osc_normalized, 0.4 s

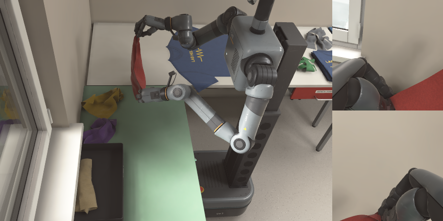R 561 -128 1266, 65 -9 -75, 74 -12 66, 0, tips 13 41 123, 23 44 123, 6 54 125, -13 48 121. L 551 47 1051, 37 -67 -65, -92 -38 -13, 0, tips 15 -40 124, 24 -49 124, 6 -49 125, -13 -48 121. Base. Camera 612 1204 2133, -11 -69 -72, -99 8 8

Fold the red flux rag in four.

[-0.009, -0.068, -0.122, 0.104, 0.066, 0.053, 0.99, 0.000, 0.000, 0.000, 0.000, 0.000, 0.000, 0.000, 0.000, 0.000, 0.000, 0.000, 0.000, 0.016, 0.156, 0.251, 0.278, -0.092, 0.010, 1.00, 0.000, 0.000, 0.000, 0.000, 0.000, 0.000, 0.000, 0.000, 0.000, 0.000, 0.000, 0.000, 0.000, 0.000, 0.000]
